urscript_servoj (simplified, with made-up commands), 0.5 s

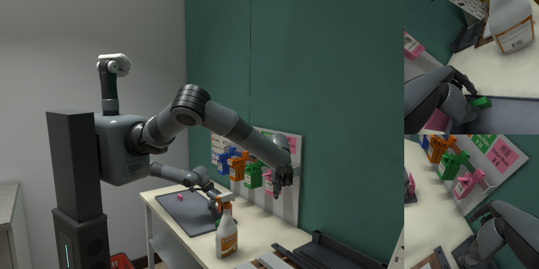R joints 56 132 -97 106 -23 30 114, 398 -544 261, -1 0 -100, 99 17 -1, 43, tips 16 6 124, 27 86 125, 6 44 74, -13 40 67. L joints 45 6 -75 84 37 -47 12, 423 -243 47, 0 -5 -100, -27 96 -5, 13, tips 17 -25 124, 25 -67 125, 6 -44 75, -13 -40 67. Torso joints 684. Base. Camera -526 -975 667, 74 65 -18, 66 -75 -2
right: servoj([0.9786, 2.2984, -1.6924, 1.8450, -0.4043, 0.5252, 1.9902])
right: rq_move(142)
right: set_thumb([0.016, 0.006, 0.124])
right: set_index([0.027, 0.086, 0.125])
right: set_middle([0.006, 0.044, 0.074])
right: set_ring([-0.013, 0.040, 0.067])
left: servoj([0.7927, 0.1125, -1.3170, 1.4685, 0.6505, -0.8214, 0.2162])
left: rq_move(219)
left: set_thumb([0.017, -0.025, 0.124])
left: set_index([0.025, -0.067, 0.125])
left: set_middle([0.006, -0.044, 0.075])
left: set_ring([-0.013, -0.040, 0.067])
set_torso([0.684])
set_base([0.000, 0.000, 0.0000])

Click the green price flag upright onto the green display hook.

right: rq_move(141)
right: set_index([0.027, 0.087, 0.125])
right: set_ring([-0.013, 0.040, 0.066])
left: servoj([0.7866, 0.1019, -1.3292, 1.4326, 0.6579, -0.7919, 0.1945])
left: rq_move(253)
left: set_thumb([0.017, -0.034, 0.124])
left: set_index([0.025, -0.058, 0.125])
left: set_middle([0.006, -0.043, 0.075])
set_base([0.000, 0.000, -0.0004])
